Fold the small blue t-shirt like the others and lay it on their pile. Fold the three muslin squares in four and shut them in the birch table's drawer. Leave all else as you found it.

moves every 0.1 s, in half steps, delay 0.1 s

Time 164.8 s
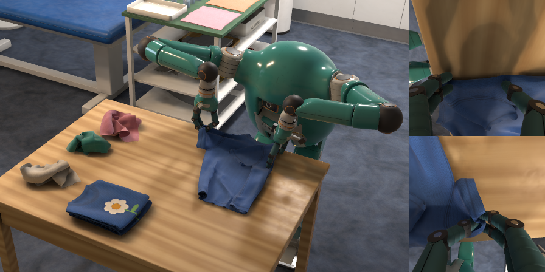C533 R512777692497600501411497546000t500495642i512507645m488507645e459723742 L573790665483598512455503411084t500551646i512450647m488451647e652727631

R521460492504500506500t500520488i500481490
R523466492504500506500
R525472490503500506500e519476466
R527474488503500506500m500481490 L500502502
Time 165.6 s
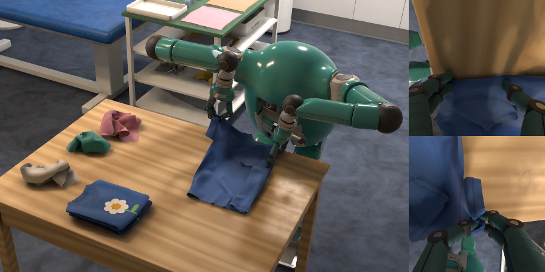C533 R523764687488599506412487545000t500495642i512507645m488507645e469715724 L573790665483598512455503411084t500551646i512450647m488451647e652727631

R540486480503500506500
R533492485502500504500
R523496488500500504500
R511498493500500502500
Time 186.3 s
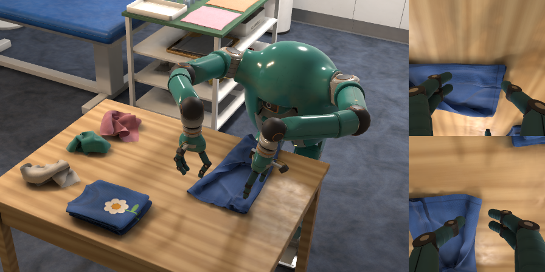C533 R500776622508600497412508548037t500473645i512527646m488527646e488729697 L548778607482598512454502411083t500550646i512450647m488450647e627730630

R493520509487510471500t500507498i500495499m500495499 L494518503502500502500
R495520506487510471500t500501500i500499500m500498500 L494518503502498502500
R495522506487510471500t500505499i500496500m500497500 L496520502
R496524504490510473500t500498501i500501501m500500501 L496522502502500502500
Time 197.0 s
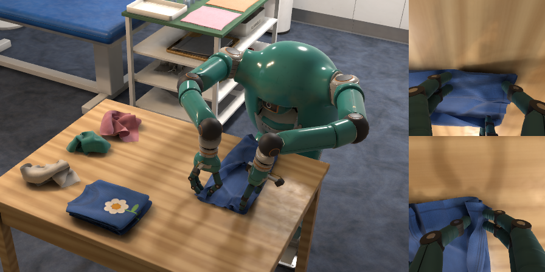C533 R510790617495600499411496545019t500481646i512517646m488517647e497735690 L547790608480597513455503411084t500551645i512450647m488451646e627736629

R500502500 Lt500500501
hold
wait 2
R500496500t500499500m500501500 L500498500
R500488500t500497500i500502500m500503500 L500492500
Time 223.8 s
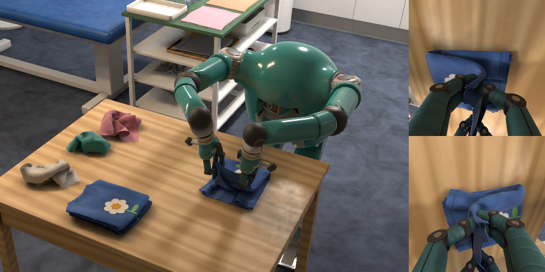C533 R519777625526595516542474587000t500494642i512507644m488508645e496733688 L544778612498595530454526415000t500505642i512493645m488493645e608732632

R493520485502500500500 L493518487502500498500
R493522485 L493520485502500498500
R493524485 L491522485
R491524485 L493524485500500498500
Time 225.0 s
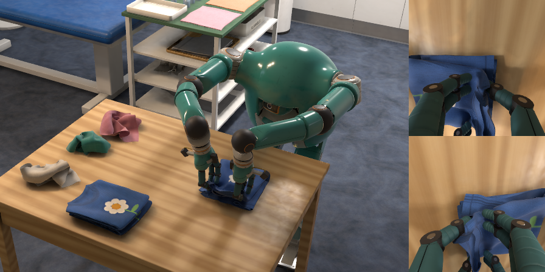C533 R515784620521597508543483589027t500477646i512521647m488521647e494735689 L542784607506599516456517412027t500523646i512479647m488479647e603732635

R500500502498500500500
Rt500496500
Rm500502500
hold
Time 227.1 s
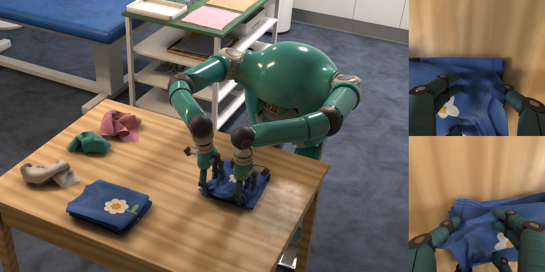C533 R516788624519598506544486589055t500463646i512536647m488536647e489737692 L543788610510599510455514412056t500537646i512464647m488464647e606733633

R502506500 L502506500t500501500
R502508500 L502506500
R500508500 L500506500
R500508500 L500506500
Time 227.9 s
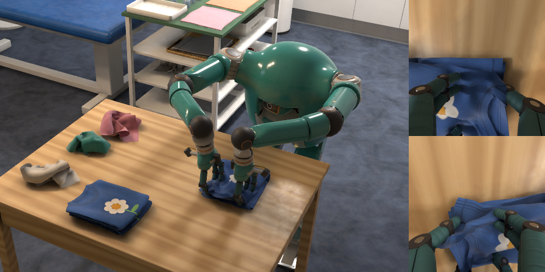C533 R516789624519598505545487589055t500463645i512536646m488536647e489737692 L543789610509599510455513411056t500537645i512464647m488464647e607733633

L500508500
Lt500499500
hold
hold
R500506500
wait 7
Rt500500501 Lt500500501
hold
hold
hold
R502510500498498502500 L502508502498500500500
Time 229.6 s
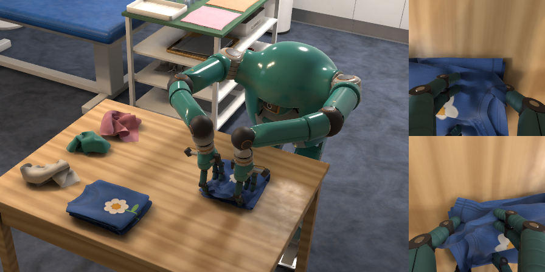C533 R516789624518598505545487589056t500463646i512536646m488536647e488737692 L543789610509599510455513411056t500537646i512464647m488464647e607733633

R502510500496498502500t500501500 L502508502496500502500t500499500i500501500m500501500
R502508502t500509498i500494499m500494499 L502508502t500492499i500506499m500506499
R502506504t500517496i500487498m500487498 L502508504t500484497i500512498m500512498
R501506506t500527492i500479495m500479495 L502506504504500498500t500474493i500520496m500520496
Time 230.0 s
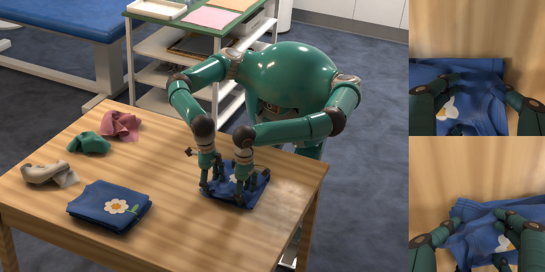C533 R517789624517599503544490589048t500468645i512533646m488533646e487737693 L544789610508599507455510411049t500533645i512467646m488467646e609733632

R501506506504500498500t500528490i500476494m500476494 L503506506t500471489i500524493m500524493
R502504504t500518494i500483496m500483496 L503504506504500498500t500481493i500518495m500518495
R504504504504500500500t500506499i500491499m500492499 L502502504t500492498i500509498m500510498
R502504504t500498502i500499501m500499501 L502504504502500498500t500501502i500502501m500502501
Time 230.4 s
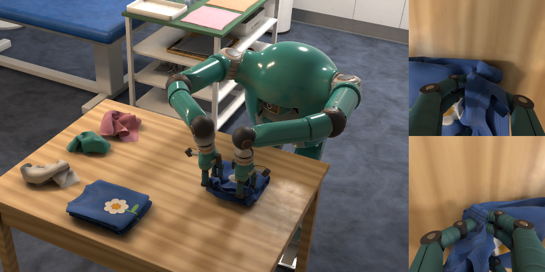C533 R517790625518598505544488589005t500491638i512514642m488514642e487738693 L544790612509599509455513411007t500510639i512485642m488485642e609733632

R502504504504500498500t500490505i500506503m500506503 L502504504502500498500t500509505i500495503m500495503
R503504506t500485506i500510504m500510504 L502504504504500498500t500514505i500491503m500491503
R502506504504500498500t500488505i500507503m500507503 L502506504t500511505i500493503m500493503
R500506504t500491504i500506503m500505502 L502506504504500500500t500508503i500495502m500495502
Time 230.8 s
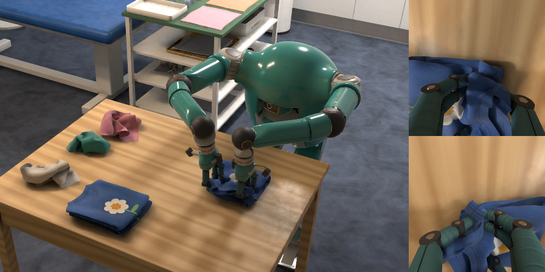C533 R518790626519598507544485589021t500481644i512519645m488520646e487738693 L545790613510599511455515412021t500519643i512481645m488480645e609733632

R500508504504500498500t500495502i500502501m500501500 L502506504506500497500t500505502
R502508504506500497500t500508498i500493498m500492498 L502508504t500491498i500508498m500509498
R502510504508500497500t500519492i500484494m500483494 L502508504506500496500t500479492i500517494m500518494
R502508504508500497500t500527487i500477491m500477491 L503508506508500495500t500473487i500523491m500523491
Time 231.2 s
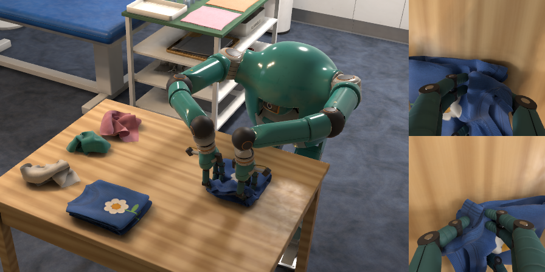C533 R518790627521597510544482588017t500483644i512518646m488518646e488738693 L545790613511598514456517412017t500516643i512482645m488482646e608734632

R500504504508500497500t500522489i500480492m500481492 L502504504508500497500t500478489i500519493m500520492
R500504504m500483493 Li500518493
R502506504t500518490i500484493m500483493 L500504502
R500508502t500519490i500484493 L500506504t500480489i500518492m500518492
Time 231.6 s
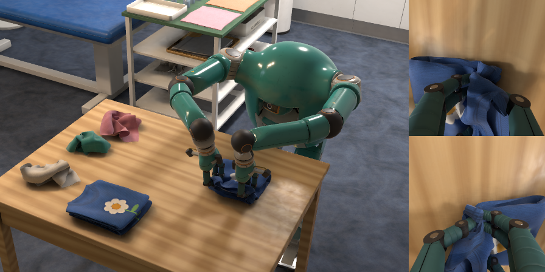C533 R519790628522597513543478588002t500491641i512510644m488511644e489739692 L546790614513597518456522413005t500510642i512488644m488488644e607735633

Ri500484493m500483493
hold
Ri500483493m500482492
R500508502
Rt500520489 L500506500
Ri500483492m500481492
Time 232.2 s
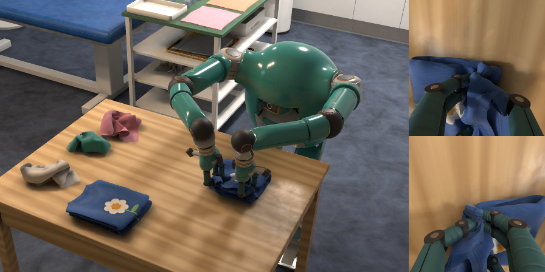C533 R519790628522597513543478588002t500491642i512510644m488511645e489739692 L546790615513598518456522413005t500510642i512488644m488488644e607735633

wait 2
R500500500 L500498500
R498492500498500500500 L500490500498500500500
R500480500496500502500i500483492 L500478498496500502500
R500470500494502503500t500521488 L500468498494500503500
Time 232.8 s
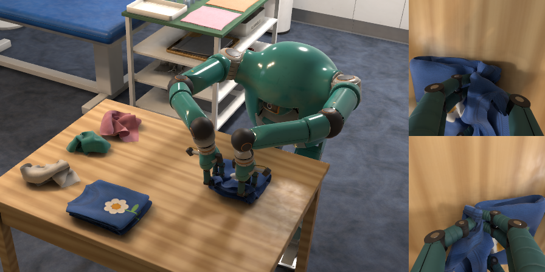C533 R519788628521597512543479588001t500491642i512509644m488511645e488737692 L546788614513598517456521413005t500510642i512488644m488488644e608733632

R500464500492502503500i500483492m500481491 L500464500492500503500t500479488
R498464500492500503500 L498464502492500505500
R500464500492500503500 L498464500492500505500
R500464502492500505500i500483492 L500466500492500505500
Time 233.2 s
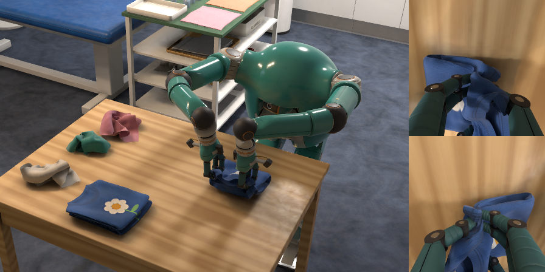C533 R519781628519598507544485589001t500491642i512509644m488510645e487733694 L545780614510599511455514412005t500510642i512488644m488488644e610728632

R498464502492500505500 L500464502492500503500
R498466502494500504500 L498464502492500503500
R500472500494502503500 L498472500494500503500
R500480500 L500480500496500502500
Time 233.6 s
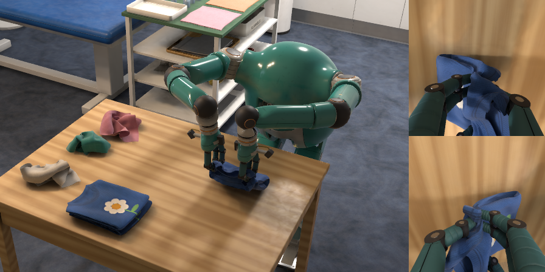C533 R518773628516599501545491589001t500491642i512509644m488510645e485729696 L545773615508600506455508411005t500510642i512488644m488489644e612724633

R498490500498500500500
hold
R500500500
hold
hold
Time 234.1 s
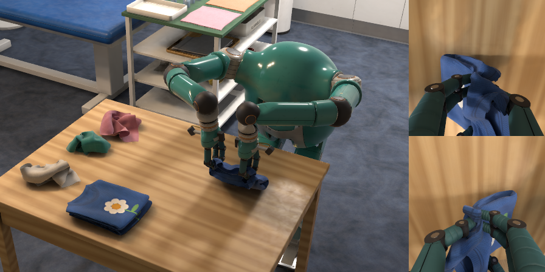C533 R518772628516599500545492589001t500491642i512509644m488510645e485728697 L545772615507600505455508411004t500510642i512488644m488489644e612723633

hold
R500488502500502500500 L498488500500502502500
R500474504498504502500 L498474498500506502500
R501460506498510500500 L496458496498512502500
R501452510498518498500 L491450493496518504500
R501454512498526498500 L487454489496526504500
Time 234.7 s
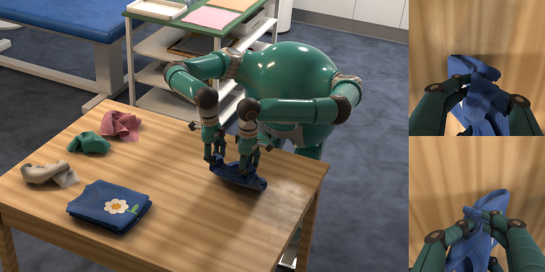C533 R518766629516599499550493586001t500491642i512509644m488510645e485725698 L544766614506600504449506414004t500510642i512488644m488489644e611720634

R503460514498530498500 L485462487496530502500
R503472516498532496500 L481472490496532502500
R503480516496532496500i500483492 L479478490494532504500
R503484514496532498500 L479484492494532504500
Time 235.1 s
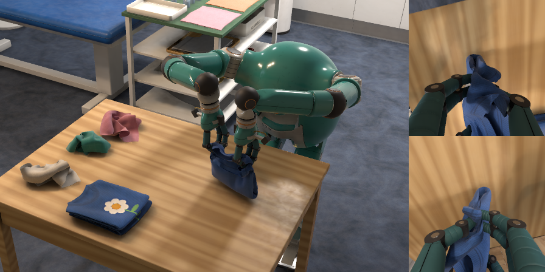C533 R519758632517598493568494573001t500491642i512508644m488510645e481721702 L541758611504600500432503427004t500510642i512488644m488489644e606717637

R503486512496532498500 L481488492494530503500
R505490514498532496500 L479490492494530503500
R505490514497532494500m500481491 L477490492494532503500
R505492512497530494500 L477490494494532503500
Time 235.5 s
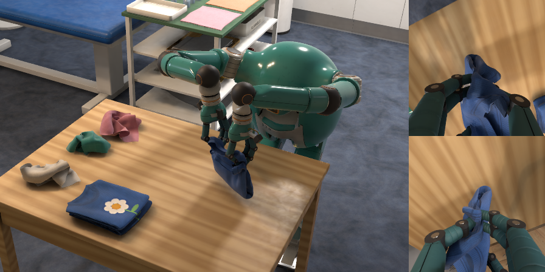C533 R520756635516598486583494555000t500491642i512508644m488510645e478719707 L536755610501600496417498445004t500510642i512488644m488489644e602717640

R505492510496530496500 L478492496494532503500
R507494509496532496500t500522488 L478494496494532503500
R509494509497532494500 L478496496494532503500
R509496507497530492500 L476496498494532501500
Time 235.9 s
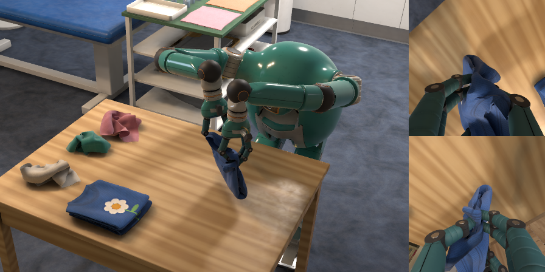C533 R521754637515597479594493535000t500492642i512508644m488510645e476718710 L531754608498600492406495467004t500510642i512488644m488489644e598716642

R507496507495530492500i500483492 L476496498492532501500
R507498507495530492500 L474498500492530501500i500518492
R508498505497530492500t500522487m500480490e493488517 L476498500492530501500
R508498503497530490500i500482491e495488514 L476498502492532501500
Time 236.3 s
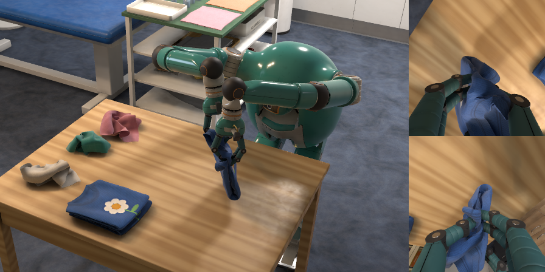C533 R523753638515595474598489516000t500492642i512508644m488510645e474718712 L527753608496599488401494487004t500509642i512489644m488489644e595716644

R508498503497530490500e493496513 L476498502492532499500
R506498503497530490500 L474498504492530499500m500517492
R506498501497530490500 L474498504492530499500
R508500501495530488500 L476498506492532499500
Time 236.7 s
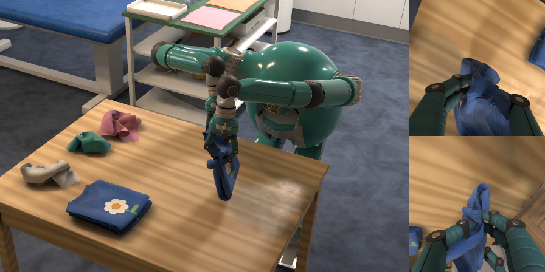C533 R524753638515594468598482494000t500492642i512508644m488510645e473716715 L521753608493598483401495510004t500509642i512489644m488489644e591716647

R508500499495530488500 L476498506492532499500
R508500499497530488500 L477500508492530499500
R506498497497528488500 L477500508492530497500
R506500497497522490500 L482500506492524497500
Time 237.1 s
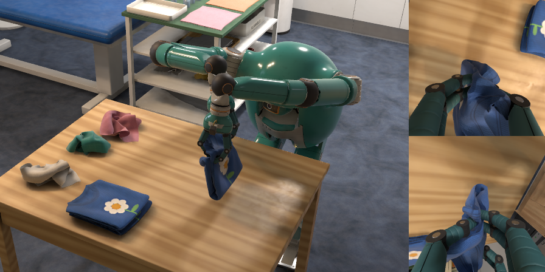C533 R526753638515591461591473470000t500493642i512508644m488510645e472716717 L516753610490597479407498536003t500509642i512489644m488489644e587717650

R504500500497516492500 L486500505494518499500
R502500500500510496500 L492500503
hold
hold
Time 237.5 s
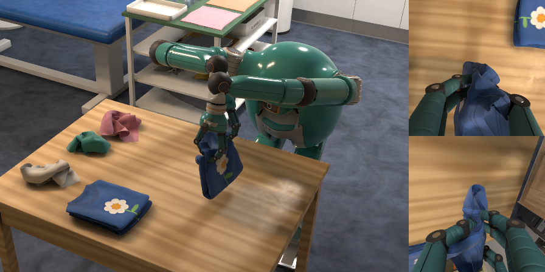C533 R527753638515590459587468461000t500493642i512508644m488510645e471716717 L513753611489597477411500546003t500509642i512489644m488489644e586717651

hold
hold
hold
R502500502
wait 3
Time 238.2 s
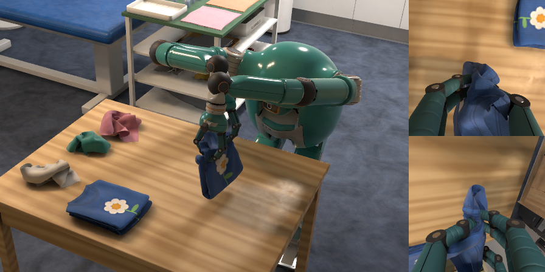C533 R527753638515590459587468461000t500493642i512508644m488510645e472716717 L513753611489597477411500545003t500509642i512489644m488489644e586717651

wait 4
L502500500
R504500500 L504500500 B500499499
R506500499 L506500497 B500498499
R508500499 L508500497 B501497498
R510500497 L512500497 B502497498
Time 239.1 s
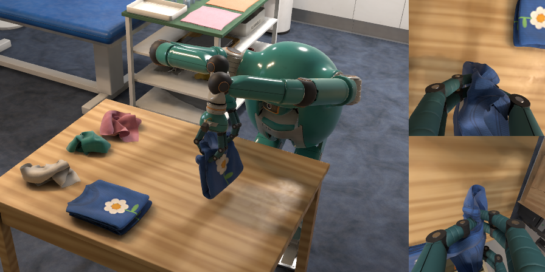C533 R527753638515590459587468461000t500493642i512508644m488510645e471716717 L513752611488597477411500545003t500509642i512489644m488489644e587716650

R514500495500498500500 L516500495 B502496497
R518500494 L518500494500498500500 B502495497
R520500498 L520500496 B502494496
R522500498500498500500 L522500494500498500500 B503494496
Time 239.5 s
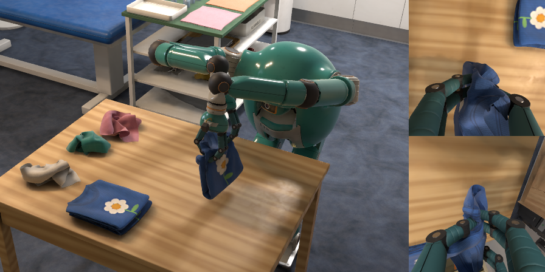C533 R527753638515590459587468461000t500493642i512508644m488510645e471715716 L513752611488597477411500546003t500509642i512489644m488489644e588716647

R524500494 L525500492 B503493496
R527500492500498500500 L529500491500498500500 B503492495
R528500494 L532500493 B504491494
R530498495500498498500 L532500493500498500500 B504491494
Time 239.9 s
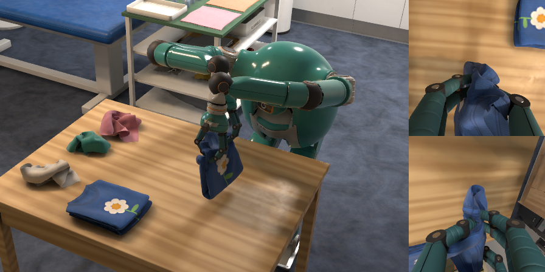C533 R527753638514590459587469461000t500493642i512508644m488510645e469715714 L514753611488597477411500545003t500509642i512489644m488489644e591715642

R532500493500496498500 L533500489 B504490494
R537500491 L539500489500498500500 B504489493
R538498493500498500500e524486480 L541500490500496500500 B505489492
R538500493500496500500 L541500490 B505488492
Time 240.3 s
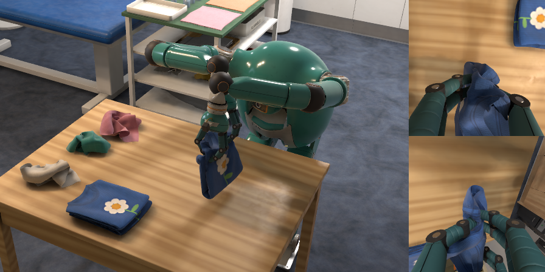C533 R527753638515590459587468461000t500493642i512508644m488510645e467713713 L514752611488596477411500546003t500509642i512489644m488489644e592715638

R539500491 L543500488502496500500 B505488492
R543500490500498500500 L545500488 B506487492
R545500490500496500500 L547498488500496498500 B506486491
R545502490500496500500 L549500486500496498500 B506486491
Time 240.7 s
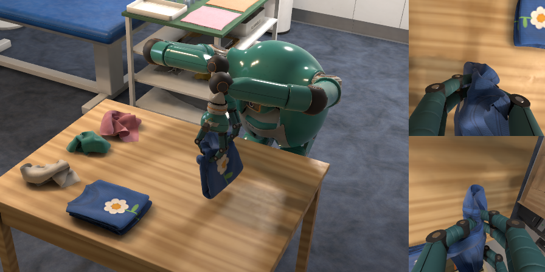C533 R528752638515590459587468461000t500493642i512508644m488510645e466712712 L514752611488597477411500546003t500509642i512489644m488489644e592715634

R545500490500496500500 L549500488500496500500e549496486 B506486491
R549498490500496500500 L551500486500496500500e551496488 B506486491
R549500490500496500500 L553500485500496500500e551494490 B506485490
R549500490498496500500 L553500487e551498490 B506485490
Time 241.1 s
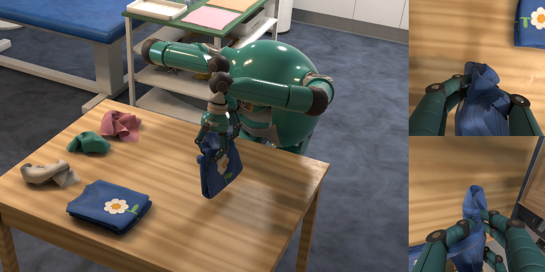C533 R528753638515590459587468462000t500493642i512508644m488510645e465711710 L514753611488597477411500545003t500509642i512489644m488489644e593714632

R549500490e536488479 L553498487500496500500 B507484490
R551500488500496500500e539480483 L555500485 B507484490
R551500488e541474486 L557500485500496500500 B507484490
R551500490500496500500e543478484 L557500485500496498500 B506484489
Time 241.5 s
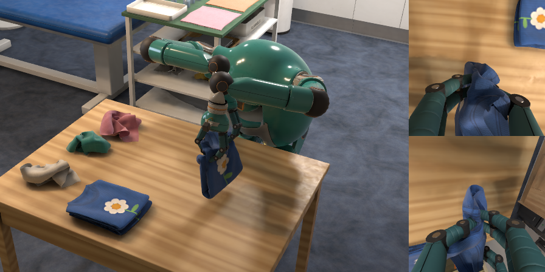C533 R528753638515590459587468462000t500493642i512508644m488510645e464708711 L514753611488597477411500546003t500509642i512489644m488489644e593714631

R553498489500496500500e543482484 L557500485500496498500 B506484489
R553498487500496498500e543488482 L555500485500496500500 B507484489
R553500487500496498500 L557500485502496500500 B507484490
R553502487500494500500 L557500485502496500500 B507484490
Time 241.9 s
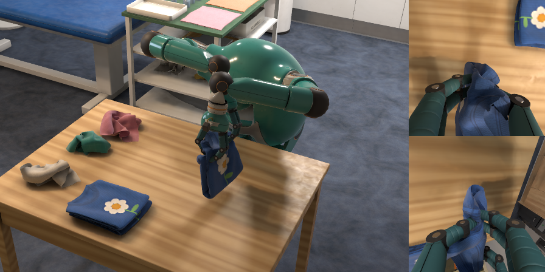C533 R528752638515590459587468461000t500493642i512508644m488510645e465705712 L514753611488596477411500546003t500509642i512489644m488489644e593715631

R553500489 L557498487500496500500 B507484490
R553498489498496500500 L555498487500496500500 B507484489
R551500490498496500500 L555500485500496500500 B507484489
R549500490500496500500 L555500485500496498500 B506484490
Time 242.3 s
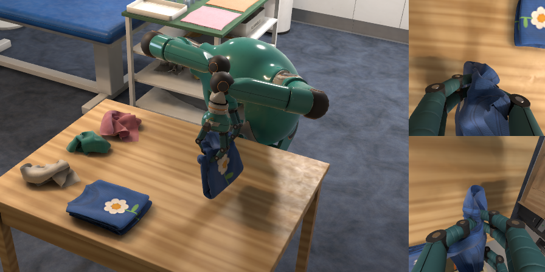C533 R528753638515590459587468462000t500493642i512508644m488510645e465705712 L514752611488597477411500546003t500509642i512489644m488489644e593716632

R549500490500496500500 L553500485500496498500 B506484490
R549500490500496500500 L553500487500496500500 B506485490
R549500490500496498500 L551500488500496500500 B507485490
R549500488 L551500486500496500500 B506486491
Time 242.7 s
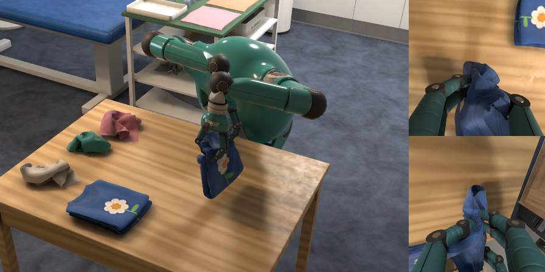C533 R528753638515590459587468462000t500493642i512508644m488510645e465706713 L514753611488597477411500545003t500509642i512489644m488489644e592718634

R545500490498496500500 L549500486500496500500 B506486491
R545500492 L549500488500496500500 B506486491
R543500490500496500500 L545500488500496500500 B506487492
R539500491 L541500488 B505488492
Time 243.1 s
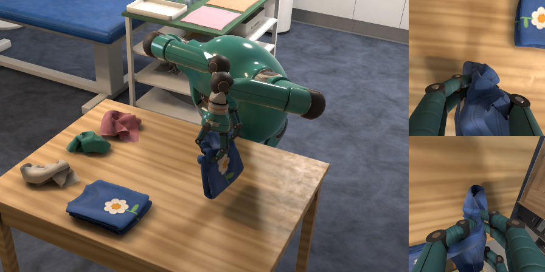C533 R528753638515590459587468462000t500493642i512508644m488510645e467707714 L514753611488597477411500545003t500509642i512489644m488489644e591719636

R539500491500498500500 L543500488500498500500 B505488492
R540498493498496500500 L541498490500496500500 B505488492
R536500493 L537498491 B505489493
R533500491500498500500 L535500491500498498500 B504490493
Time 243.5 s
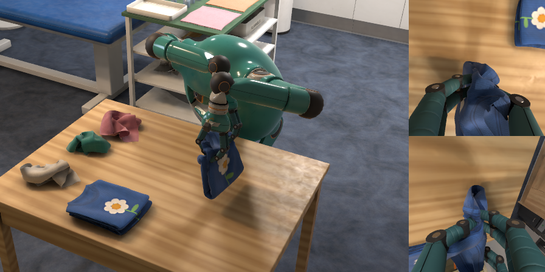C533 R528753638515590459587468462000t500493642i512508644m488510645e469708716 L514752611488597477411500545003t500509642i512489644m488489644e590720639

R534500493500498500500 L535500491500498500500 B504490494
R532500495500498500500 L531500491500498500500 B504491494
R526500496 L528500494500498500500 B504492495
R524500494500498500500 L525500492500498500500 B503492495
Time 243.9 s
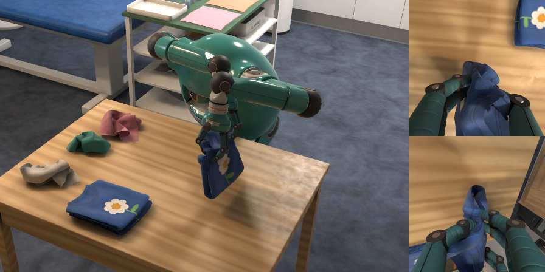C533 R528753638515590459587468462000t500493642i512508644m488510645e471710717 L514752611488597477411500545003t500509642i512489644m488489644e589721642

R524500494 L525500492500498500500 B503493496
R520500496500498498500 L522500496 B502494496
R518500496 L518500496500498500500 B502495496
R516500497500498500500 L516500495 B502495497
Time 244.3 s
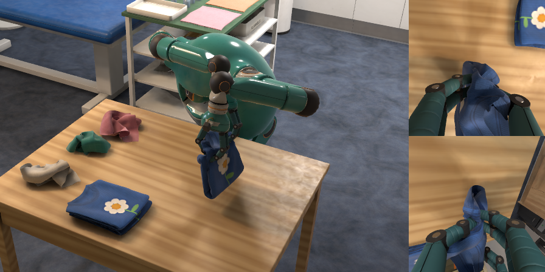C533 R528753638515590459587468462000t500493642i512508644m488510645e472711719 L515753611488597477411500545003t500509642i512489644m488489644e589722644

R512498497 L514500495 B502496498
R510500497 L510500497 B501497498
R508500499 L506500499 B501498498
R506500499 L504500500
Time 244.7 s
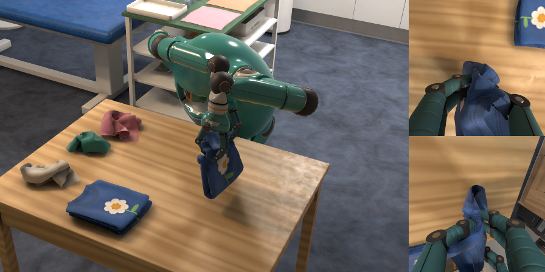C533 R528753638515590459587468462000t500493642i512508644m488510645e473712720 L514753611488597477411500545003t500509642i512489644m488489644e588722645

L502500498
hold
hold
hold
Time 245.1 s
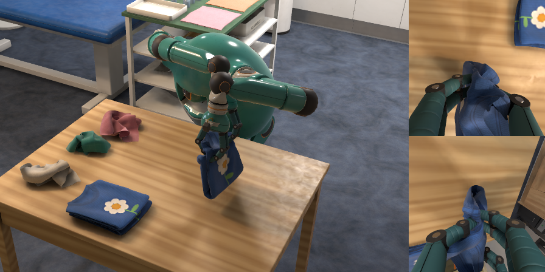C533 R528753638515590459587468462000t500493642i512508644m488510645e474712720 L514753611488597477411500545003t500509642i512489644m488489644e588722645

hold
hold
hold
hold
